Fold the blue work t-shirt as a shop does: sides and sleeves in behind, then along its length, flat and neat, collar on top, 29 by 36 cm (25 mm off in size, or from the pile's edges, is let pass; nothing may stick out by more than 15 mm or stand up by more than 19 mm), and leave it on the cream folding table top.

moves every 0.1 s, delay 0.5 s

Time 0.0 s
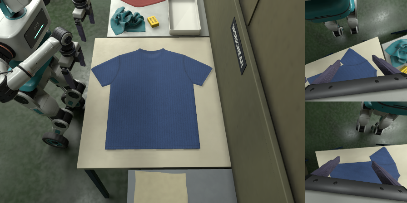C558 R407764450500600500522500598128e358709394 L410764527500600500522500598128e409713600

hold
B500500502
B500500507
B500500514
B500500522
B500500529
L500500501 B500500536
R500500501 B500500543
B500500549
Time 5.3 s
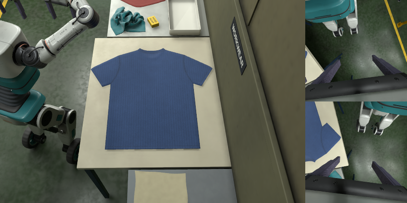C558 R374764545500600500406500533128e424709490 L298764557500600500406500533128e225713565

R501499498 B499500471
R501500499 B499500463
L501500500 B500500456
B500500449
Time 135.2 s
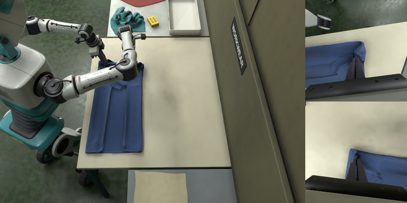C558 R472814509514599500501500400005e470733434 L428814510525597500499500600002e338752526

R500499484 L500500484500500498500
R500499484 L500500485500501498500
R500500484 L500500485500501497500
R500500485 L500499485500500497500e500500500
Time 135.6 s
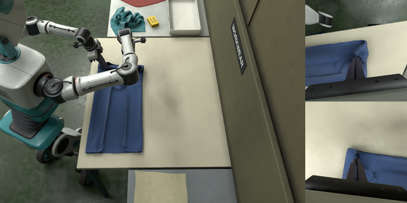C558 R472814502514599500501500400005e472733428 L428814503530595500499500600002e337754526

R500499486 L500499485500500497500e501499500
R500499486e501499487 L500499486499500498500
R500500487e500496489 L500500487499500498500
R500500489e500497490 L501500488500500498500
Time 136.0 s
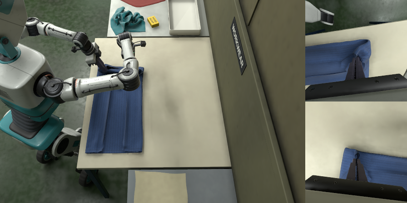C558 R472814495514599500501500400005e473733421 L428814496534594500500500600002e337755526

R500500489e500501491 L500500489500500498500
R500499490e500501492 L500499490500500498500
R500500492e500501493 L500500492
R500500496e500500497
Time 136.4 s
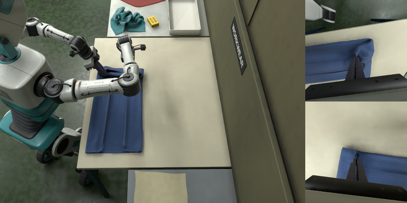C558 R472813489514599500501500400005e473733415 L428813490537593500499501600002e337755526

Re500500500 L500500498
R500500500
L500500500
hold
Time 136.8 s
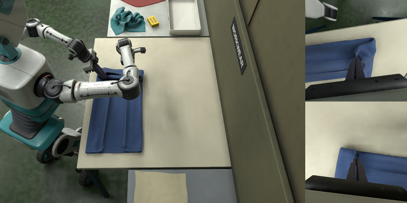C558 R472813484514599500501500400005e473733411 L428813485540592500499500600002e338756525

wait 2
R501500501 L500500501
R502500502 L501500503 B498500500
R502500504 L502500505 B495500500
R502500506 L503500506 B493500500
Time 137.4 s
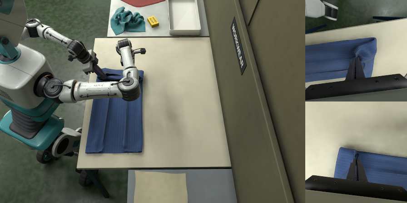C558 R472813484514599500501500400005e473733411 L428813485540592500499500600002e338756525

R503500507 L504500507 B492500500
R505500509 L505500509 B490500500
R506500510 L505500510 B488500500
R506499511 L506499511 B487500500
R506500512 L506499512 B487500500
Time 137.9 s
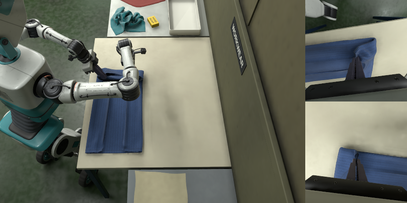C558 R472813484514599500501500400005e473733411 L428813485540592500499500600002e337756523

R506500514 L507500513 B486500500
R507500514 L507501514 B485500500
R507499514 L507500514501500499500 B484500500
R507500514 L507500514 B484500500
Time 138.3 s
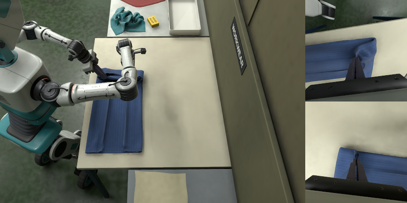C558 R472813484514599500501500400005e470733410 L428813485540592500499500600002e335756519

R507500514 L507500515 B484500500
R508500514 L507499514 B484500500
R507500514 L507499513 B484500500
R506500513 L507500512 B485500500
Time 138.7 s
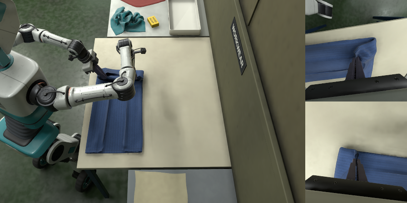C558 R472813484513599500501500400005e467733410 L429813485540591500499500600002e332755513

R506500512 L506501512 B487500500
R506500511 L506500512 B488500500
R505500510 L505500510 B489500500
R504500509 L504500508 B490500500
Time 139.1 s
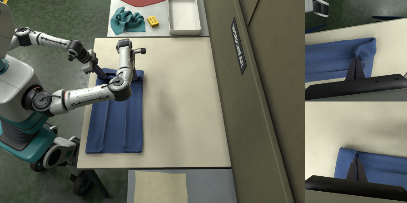C558 R472813484513599500501500400005e463733410 L428813485541591500499500600002e329755506

R504500507 L504500507 B492500500
R503500505 L503500505 B494500500
R502500504 L502500504 B496500500
hold
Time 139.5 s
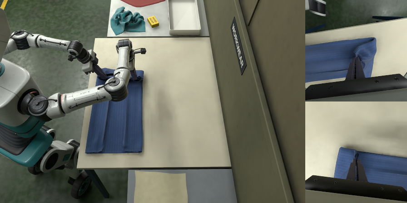C558 R472813484513599500501500400005e459733410 L428813485541591500499500600002e328755501

R500500502 L500500502
R499500503 L499500503 B499500498
R499500504500499500500 L498500504499499500500 B499500494
R498500505 L498500503 B498500491
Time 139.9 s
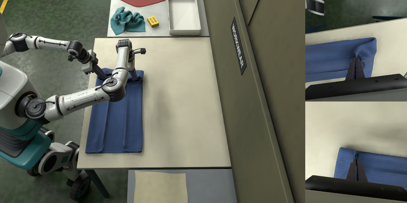C558 R472813484514599500501500400005e457734410 L428813485541591501499500600002e327755498

R498500507500499500500 L498500505500499500500e498496503 B498500489
R497500510500498500500 L497500508501498500500 B497500487
R495500514 L495500510500498500500 B497500484
R494500516500498500500 L493500512500497500500 B497500482
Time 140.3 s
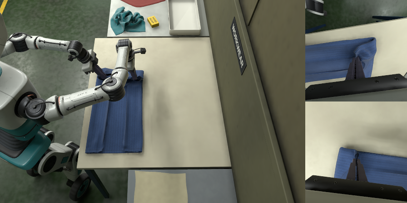C558 R472813484514599500501500400005e456734410 L429813485541591500500500600002e327755498

R493500519500497500500 L493500514500497500500 B497500480
R493500521501496499500 L492500516500497501500 B497500479
R492500522501496499500 L491500517500496501500 B496500478
R491500524500496500500 L491500518500496500500 B496500477
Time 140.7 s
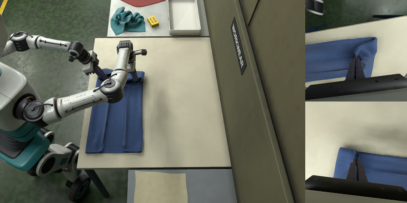C558 R474813481513599500499500400005e455734408 L430813483541591499501500600002e329754498

R490500525500496500500 L490500519500496500500 B496500477
R489500527500495500500 L489500520500496500500 B496500478
R489500527501495500500 L489500520500496500500 B497500479
R489499526501496499500 L489500519500495500500 B497500479
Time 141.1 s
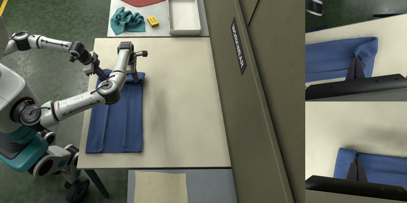C558 R475813479514599500498500400005e452734406 L431813481540592499502500600002e331754500

R491500525500496499500 L490501518500495500500 B497500480
R491500523500496500500 L490500517500496500500 B497500483
R490500522500496500500 L490500516500497500500 B497500485
R491500521500497499500 L491500515500497500500e490497509 B498500487
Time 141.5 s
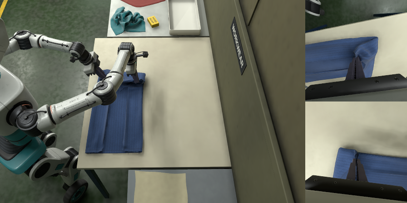C558 R475813479513599500498500400005e446736407 L431813481541591499503500600002e332755502

R492500517500497499500 L492500513500497500500 B498500490
R494500514501497500500 L493500511500497501500 B499500493
R494500512 L494500508500498501500 B499500496
R495500509500499500500 L495500506500498500500
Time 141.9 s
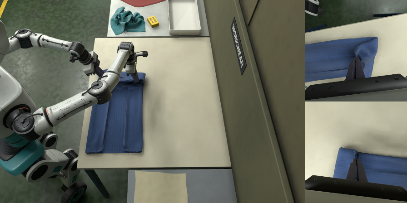C558 R475813480514599500498500400005e440737410 L431813482541591499502500600002e332755505

R496500507500498500500 L496500505
R498500505 L497500503
L499500502
hold
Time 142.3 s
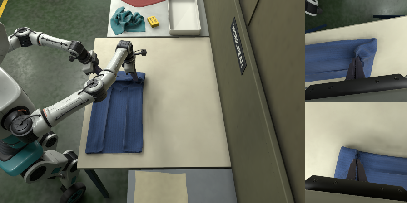C558 R473813482514599500500500400005e436738413 L429813484540592500500500600002e331754507

hold
R500500496 L500500496
R500500492 L500500492
R500500490 L500500490
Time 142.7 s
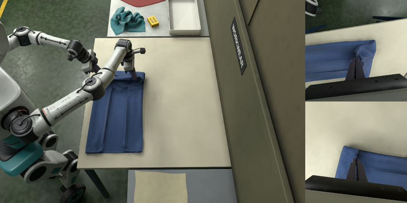C558 R472813485514599501501500400005e434739415 L428813485541591500499500600002e329755508

R500500489 L500500489
R500500488 L500501488
R500500486500500500500 L500501486
R500500485 L500500485
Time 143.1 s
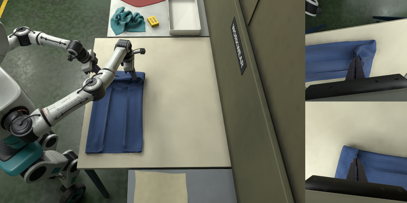C558 R472813483514599501501500400005e436738412 L428813484541591500499500600002e330755508

R500500485 L500500484
R500500484500500500500 L500500484
R500500483 L500500484
R500500483499500499500 L500500483
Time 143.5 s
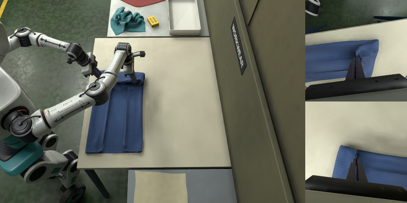C558 R472813478514599501501501400005e441737406 L428813479541591500499500600002e331755507

R501500482 L500500482
R500500481 L500500482
R500500481 L500500482
R500501482500500500500 L500500481
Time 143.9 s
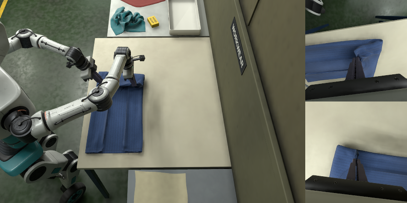C558 R472813471515599501501501400005e445736398 L428813472541591500499500600002e333755505

R500501482 L500501481
R500500481 L500501481
R500500481500500499500 L500500481
R500500481 L500500482
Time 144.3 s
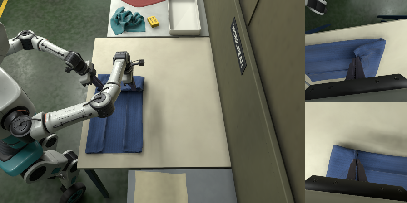C558 R472813463516599500501500400005e448734390 L428813464541591500499500600002e336756502

R501500481 L500500482e507497493
R501500481 L500500482
R500500482499500500500 L500500481
R500500483 L500501482
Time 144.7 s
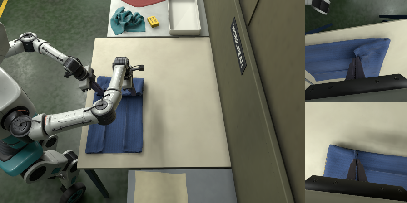C558 R472814455517599501501500400005e450734381 L428813455541591500499500600002e339756498

R500500483 L500500484
R500501483500501499500 L500500485
R500500484 L500500484
R500500486 L500500485
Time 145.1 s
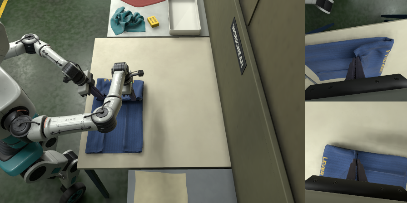C558 R472814446517598500501500400005e451733373 L428814447541591500499500600002e343756495

R500500487 L500500486
R500500487 L500500488
R500500488 L500500489
R500500490500500499500 L500500490
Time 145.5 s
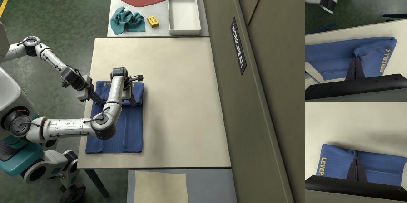C558 R472814439518598500501500400005e451734366 L428814440540591500499500600002e345756491

R500500491 L500500491
hold
L500500498
hold
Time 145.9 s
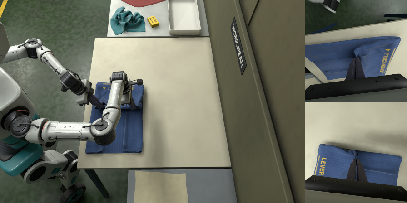C558 R472814434518598500501500400005e451734360 L428814435540591500499500600002e347756488

hold
hold
hold
hold
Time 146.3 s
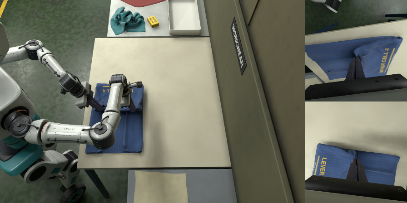C558 R472814431519598500501500400005e450734358 L428814432541591500499500600002e348757486

hold
L500500501
R500500501 B500500498
B500500497
R500500502500499500500 L499500501 B500500496
R499500503 L499500502 B501500495
R498500504500499500500 L499500503500499500500 B501500493
R498500505500499500500 L498500503 B501500492
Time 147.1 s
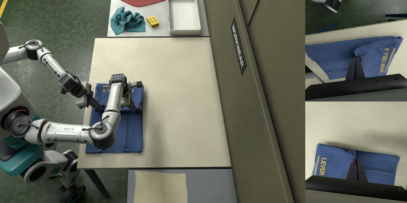C558 R472814431519598500500500400005e450734358 L428814432541591500499500600002e348757486

R498500506500499500500 L498500504500498500500 B500500491
R498500507500498500500 L498500505 B500500490
R498500508 L497500506500498500500 B501500488
R497499510500498500500e500495508 L497500507500498500500 B501500487
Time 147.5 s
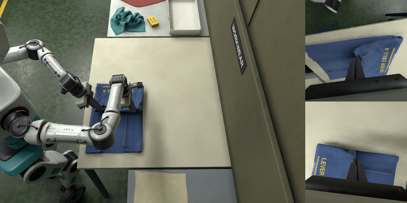C558 R472814430519598500500500400005e450734357 L428814432541591499501500600002e350757487

R497500511500498500500 L497500508501498500500e498497505 B501500486
R497500512500498500500 L496500508501498500500 B501500486
R496500514500497500500 L496500509500497500500 B501500485
R496500515500497500500 L495501511500497501500 B501500483
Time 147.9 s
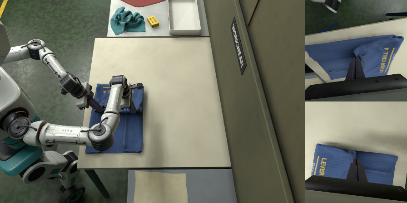C558 R473814429519598500499500400005e449734356 L428814431541591499501500600002e352757488

R496500515501497500500 L495499510500497500500 B501500482
R495500515501497500500 L495499510500497500500 B502500482
R495500517500496500500 L496500512500496500500 B502500481
R495500519500496500500 L495501513500496500500 B501500480
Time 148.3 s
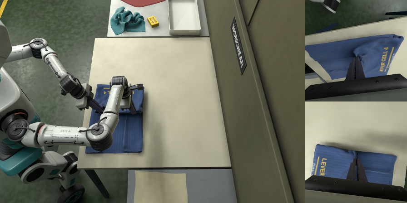C558 R473814428519598499498500400005e448732356 L429814430541591499502500600002e354756488

R495500518500496500500 L495501513500496500500 B501500479
R494499518500496500500 L494500513500496500500 B502500478
R495500520500496500500 L494500515500496501500 B502500478
R495501522500496500500 L494500515500496501500 B501500478
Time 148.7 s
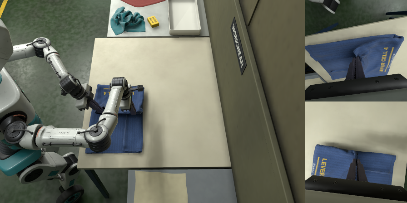C558 R473814427519598500498500400005e447732355 L429814429541591499502500600002e358757491

R494500522501496499500 L494500515500496500500 B501500477
R494499522501496499500 L494500515501496500500 B502500476
R494500522500496500500 L494500516501496500500 B502500476
R494501523500495500500 L494500516500495500500e493498512 B502500476
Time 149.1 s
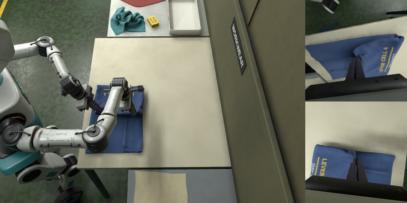C558 R473814426519598499497500400005e445733354 L429814429541591499503500600002e362757493

R494500524500495500500 L493500516500495500500e492498514 B502500476
R494499524500495500500 L493500516500495500500e493499512 B502500475
R494500524500495500500 L494501517500495501500 B502500475
R494500524501495500500 L494500517500495501500 B501500475
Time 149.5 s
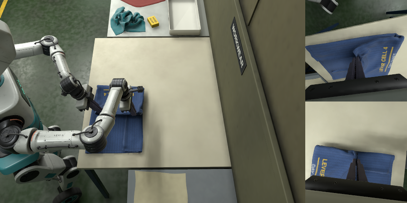C558 R473814425519598499496500400005e442733354 L429814428541591499504500600002e367758495

R493500525501495500500 L493500517500495500500 B501500475
R493500525500495500500 L492500517500495500500 B502500475
R494500525500495499500 L493500518501495500500 B502500476
R494500525500495499500 L494500518501495500500 B502500476
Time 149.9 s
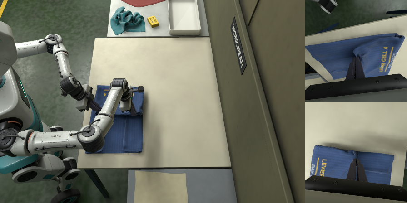C558 R474814425519598499497500400005e439734355 L430814428541591498504500600002e372757497

R493499524500496500500 L493500517500495500500 B502500476
R494499524500496500500 L493500516500495500500 B502500476
R494500524500495500500 L494501516500496501500 B501500477
R494500523501495500500 L494500516500496501500 B501500477
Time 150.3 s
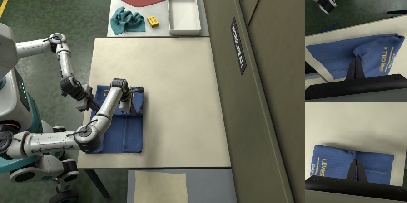C558 R473814425519598499497500400005e436734355 L429814428541591498504500600002e376758499

R494500523501495500500 L494500517500495500500 B502500477
R495501523500496500500 L494500516500495500500e493497512 B502500478
R495501523500496500500 L494500516500495500500 B502500479
R494499522500495499500 L494499515500496500500 B501500480
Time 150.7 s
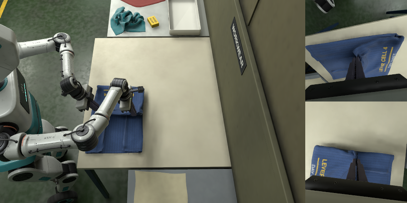C558 R473814425519598499496500400005e433735357 L429814428540591498504500600002e381758501

R494499521500496499500 L494500514501496500500 B501500480
R495500520500496500500 L495500514501496500500 B501499481
R496500520500496500500 L495500514500496500500 B502500482
R496500519501496500500 L495500514500496500500 B501500483
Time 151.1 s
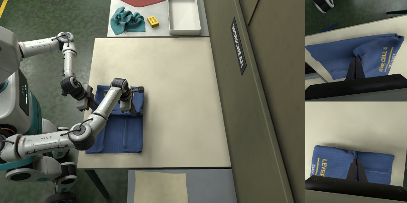C558 R473814425519598499496500400005e430736358 L429814428541591498503500600002e385758502

R495500519500496500500 L495500513500496500500 B501500484
R495500517500497500500 L495500512500497500500 B501500485
R496500517500497499500 L496501511500497500500 B501500486
R496500516500497499500 L496501511500497501500 B501500487
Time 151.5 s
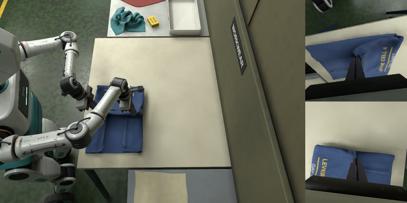C558 R473814425519598499497500400005e426737360 L429814428541591499503500600002e389758503

R496500514500497500500 L496500510500497501500 B501500488
R497500513501497500500 L496500509500497500500 B501500489
R497500512501498500500 L497500508 B501500490
R497500511500498500500 L497500508501498500500 B501500491
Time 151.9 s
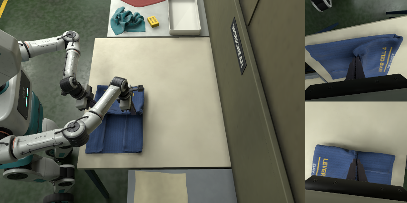C558 R473814426519598499498500400005e423738362 L429814429541591499503500600002e392758504

R498500510500498500500 L497500507501498500500 B500500492
R498500509500498500500 L498500506500498500500 B500500494
R498500508 L498500506500498500500 B500500495
R498500507500499500500 L498500505 B500500496
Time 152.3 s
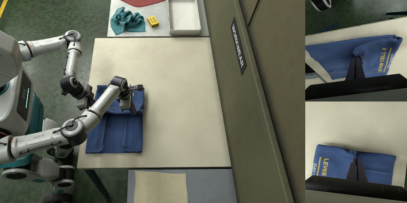C558 R473814427519598500498500400005e421738363 L429814429541591499502500600002e393759505

R499500505500499500500 L499500504500499500500
R500499504500499500500 L499500503
R499500504500499500500 L499500502500499500500
hold
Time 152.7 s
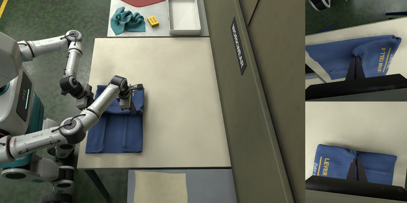C558 R473814428519598500499500400005e419739366 L429814430541591499501500600002e394759505

R500500501 L500500500
R500500501 L500500501
R500500501 L500500501
hold
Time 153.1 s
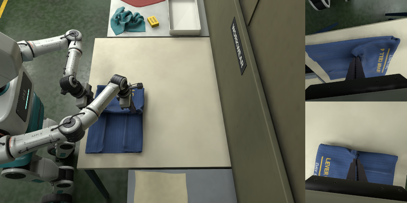C558 R472814430519598500500500400005e419739367 L428814431541591500500500600002e394759506

hold
R500500497 L500500497
R500500495501500500500 L500501494501500501500
R500501493501500501500 L500501492501500502500
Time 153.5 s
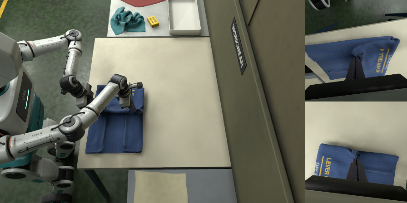C558 R472814430519598500500500400005e419739368 L428814432541591500500500600002e394759506

R500501492501500501500 L500501491501500502500
R499501491501500501500 L500500490501499502500
R499500490501499501500 L500500489501499502500
R500501490502499501500 L500501488501500502500
R500501489502500501500 L499501488501500502500
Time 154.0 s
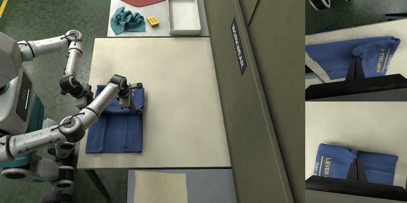C558 R472814429519598501500501400005e419739365 L428814430540592501500499600002e396759504

R500501489501500501500 L499501488502500502500
R500501488501500501500 L500501487502500503500
R500501488502500501500 L500502486501499503500
R499501488502500502500 L500501486501499503500
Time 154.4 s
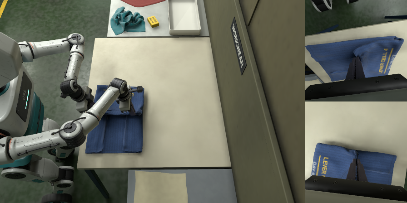C558 R472814425518598502500502400005e421739359 L428814425537593502499498600002e399759498

R499502487 L499501486501500503500
R500502487501499501500 L500501485501500502500
R500502487502499501500 L500501485502500502500e507496481
R500501487 L500501485502500503500e508490482
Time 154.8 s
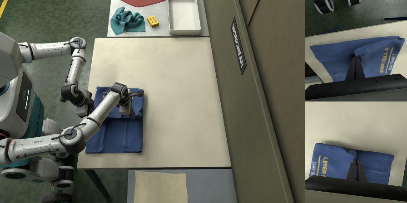C558 R472815420517599505500505400005e422739352 L428815420533594505499495600002e402760490

R500501487502500501500 L499501486501499503500e507488484
R500501488 L499501486501499503500e506490483
R499501488501500501500 L500501486501500503500
R499502488501500502500 L500502487501500503500
